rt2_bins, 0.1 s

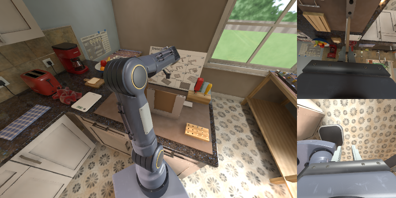R 201 -330 1126, -1 0 -100, 0 -100 0, 32. L 197 592 1252, -51 54 -67, -72 -69 0, 6. Base. Head 65 45. Camera 5 74 1594, 30 64 -70, 91 -42 0

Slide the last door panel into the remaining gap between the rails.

0 128 128 128 128 128 128 180 128 128 115 128 128 128 255 128 128 128 128 128
